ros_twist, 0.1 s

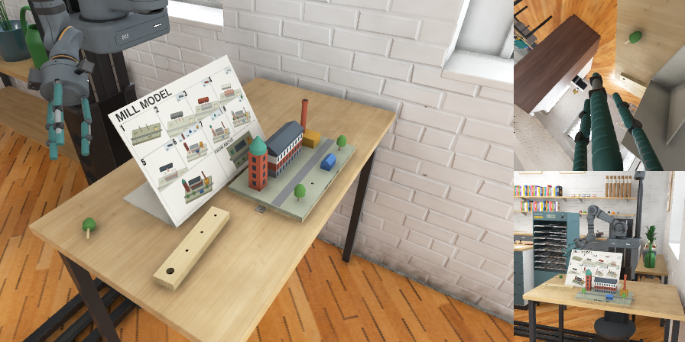R 378 -405 212, 64 -60 -48, -35 33 -88, 58. Base. Camera 1069 -730 650, -43 66 -61, 84 54 0

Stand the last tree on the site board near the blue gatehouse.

twist: {linear: {x: -0.004, y: -0.017, z: -0.232}, angular: {x: 0.03, y: -0.02, z: -0.06}}
gripper: {position: 0.058}
cmd_vel: {linear: {x: 0.000, y: 0.000}, angular: {z: 0.00}}
